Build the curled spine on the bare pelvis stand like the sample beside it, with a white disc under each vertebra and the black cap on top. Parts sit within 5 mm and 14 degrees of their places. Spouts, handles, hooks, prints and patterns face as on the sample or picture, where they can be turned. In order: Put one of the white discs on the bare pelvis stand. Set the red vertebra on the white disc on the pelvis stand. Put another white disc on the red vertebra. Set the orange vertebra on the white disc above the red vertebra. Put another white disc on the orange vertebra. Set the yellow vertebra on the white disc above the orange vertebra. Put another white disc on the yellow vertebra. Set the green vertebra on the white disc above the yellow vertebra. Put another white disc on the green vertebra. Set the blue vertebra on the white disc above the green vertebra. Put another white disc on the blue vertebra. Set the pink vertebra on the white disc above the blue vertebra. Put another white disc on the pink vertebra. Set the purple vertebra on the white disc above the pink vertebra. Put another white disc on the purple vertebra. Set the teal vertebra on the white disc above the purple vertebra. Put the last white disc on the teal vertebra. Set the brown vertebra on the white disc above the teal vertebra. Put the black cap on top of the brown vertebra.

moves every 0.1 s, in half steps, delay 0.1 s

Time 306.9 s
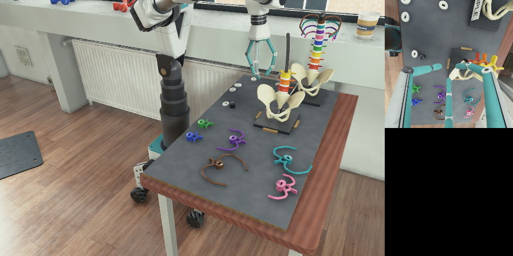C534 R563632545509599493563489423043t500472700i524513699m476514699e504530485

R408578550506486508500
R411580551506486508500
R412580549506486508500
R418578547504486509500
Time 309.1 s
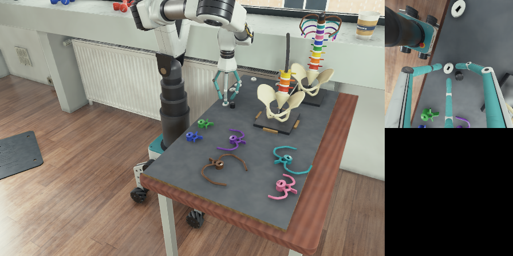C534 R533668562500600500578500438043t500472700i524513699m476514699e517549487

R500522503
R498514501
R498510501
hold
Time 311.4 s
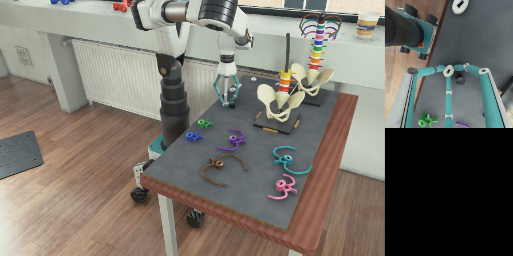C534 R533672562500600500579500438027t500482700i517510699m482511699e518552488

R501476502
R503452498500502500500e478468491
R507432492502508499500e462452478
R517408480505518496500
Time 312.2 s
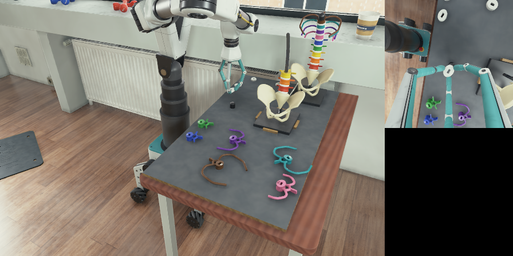C534 R538650556503600506567502426027t500482700i517510699m482511699e504541480

R545398450516542495500
R543402451518542497500
R542404449518542497500
R542404449519544499500e423498477
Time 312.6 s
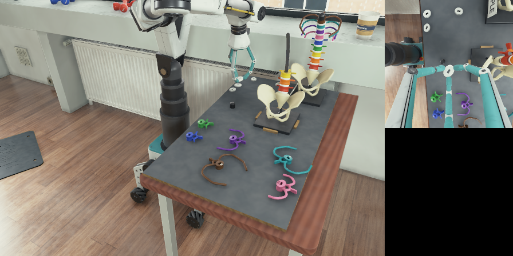C534 R546633547508599515547509412027t500482700i517510699m482511699e487538472

R543404451519542499500e433496482
R543404451520542500500e445496489
R543406451520542503500e452498488
R543408451520542503500e459498491
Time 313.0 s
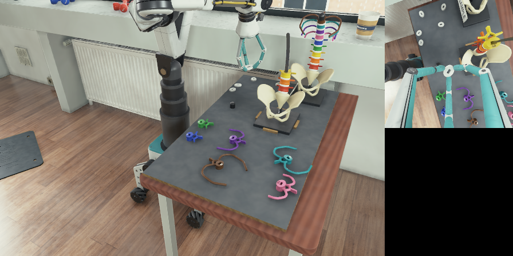C534 R554617539513596523524520405027t500482700i517510699m482511699e475537469

R543408451520540503500e468500494
R545408452522540503500e472498496
R546408451522540503500
R546410451524540505500
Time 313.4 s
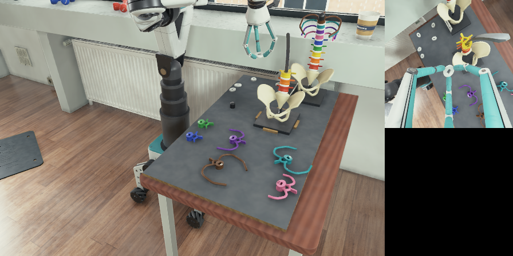C534 R563599530518593533497534406027t500482700i517510699m482511699e469536468

R545410452522540506500
R546412454523538508500
R545414457523538508500
R542424462520534507500e510486507
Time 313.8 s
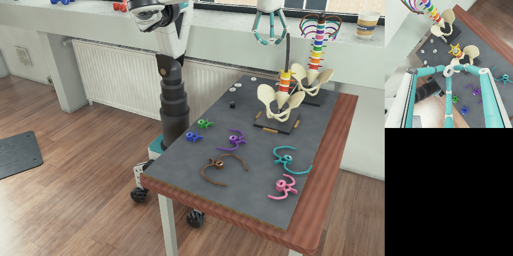C534 R570586523522589540478544413027t500482700i517510699m482511699e469535469

R538434467519530506500
R532450476516524505500
R528466487514520505500i497496499m504499499
R523488498508514504500
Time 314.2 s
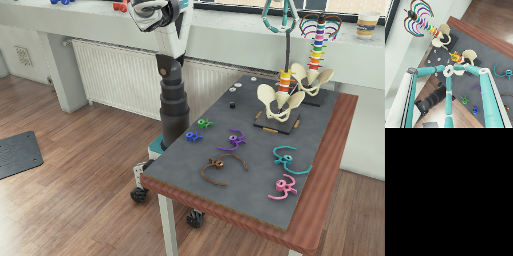C534 R577575517526585546460553425027t500482700i518510699m482511699e472533470

R519504509505508504500
R515514514503504500500
R509514513
R504510509i496498499m503497499
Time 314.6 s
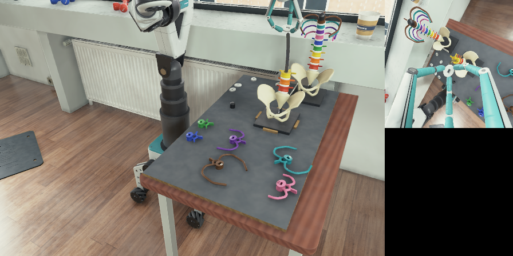C534 R580576518527584547457554428027t500482700i518510699m482512699e474533470

hold
hold
hold
R499500506498504501500
R499502508497506500500
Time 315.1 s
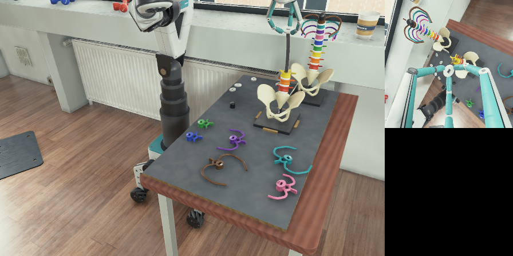C534 R581577518527584547457555428027t500482700i518510699m482511699e474533470

R501506512
R501510512
R503512510
R505514511
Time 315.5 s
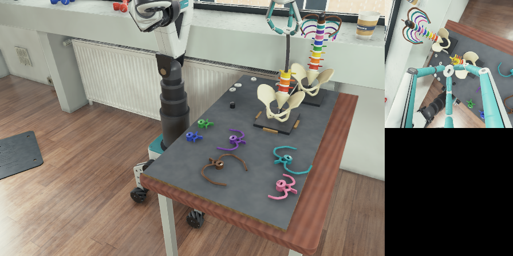C534 R581578519529584546455554429027t500482700i518510699m482511699e474533470

R505514514498500501500i496498499m503496499
R505516516
R507522520494500505500
R511530525489500505500
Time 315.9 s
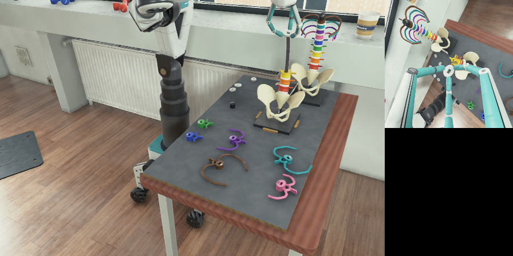C534 R582581521528585545455553429027t500482700i518511699m482511699e475534470

R515542531483500510500e540478520
R517550537475500513500
R520560540469500518500
R521566542463500520500m503498499
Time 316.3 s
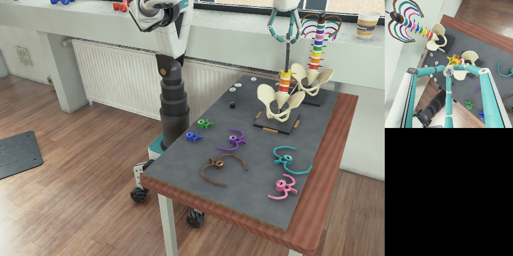C534 R584588524524589538452545425027t500482700i518511699m482510699e481531473

R521574542461500521500
R520576540461500521500
R516576535464500519500e583478563
R513574528470500517500e574486557
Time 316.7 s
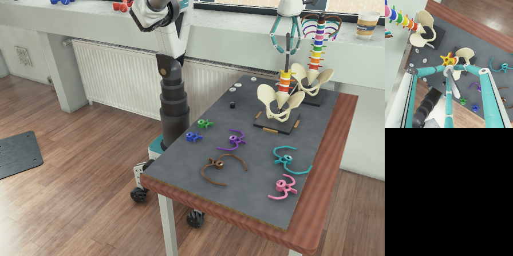C534 R587601529512598518448521417027t500482700i518511699m482511699e495524483

R509566523477500512500
R506558518480500510500
R505548514483500507500
R503538510488500507500
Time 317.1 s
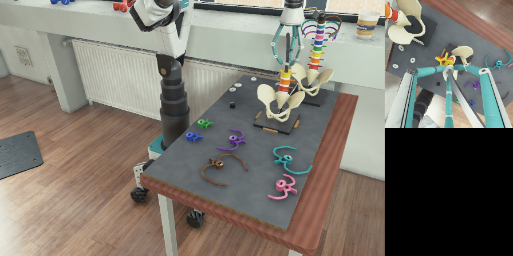C534 R588613532503600502447504415027t500482700i518511699m482511699e507522492

R502528509491500504500
R500520507494500505500
hold
R500504503
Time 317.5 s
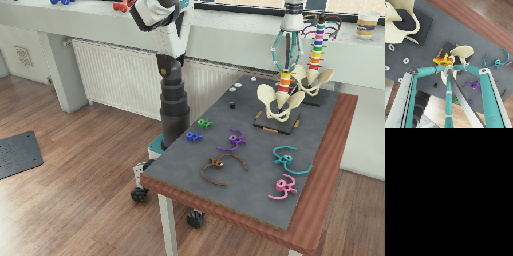C534 R589620533499600495447496415027t500482700i518511700m482511699e513523497

hold
hold
hold
Rt500503499i497498499m502498500
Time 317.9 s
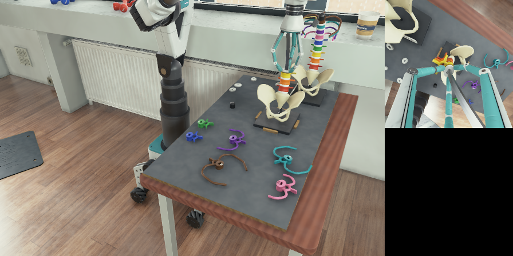C534 R589620533499600495447495415027t500482700i518511699m482511699e513523497

R498498504t500501500i499499500m501499500
Rt500499500i501500500m499500500
Rt500499500i501501500m499501500
R500498503t500498500i502501500m498501500
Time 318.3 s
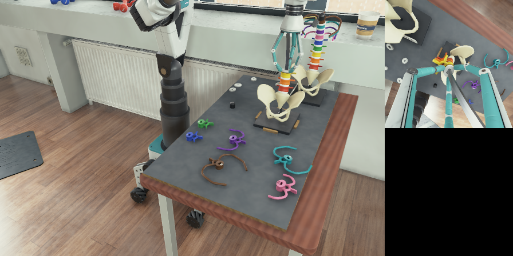C534 R589620533499600495447495415029t500481700i519511700m481511700e513523496

Rt500497500i502501500m498501500
Rt500493500i504503500m495503500
Rt500494500i503502500m496502500
Rm498501500
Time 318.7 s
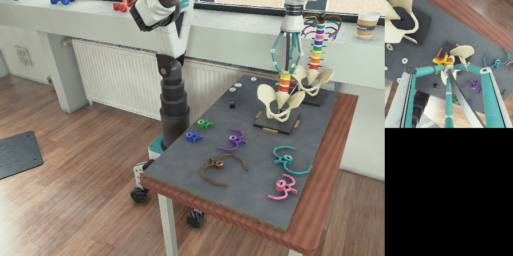C534 R589620533499600495447495415036t500477700i522513700m478513700e513523496

hold
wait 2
R498488504
R499476506
R502466516497500500500
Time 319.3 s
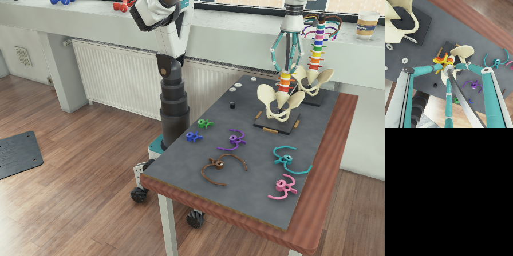C534 R589620533499600495447495415042t500473700i523514700m476514700e513523497

R505466531497498500500
R505476554494496499500
R499488573493496500500e526480545
R480502577493496500500e521480542
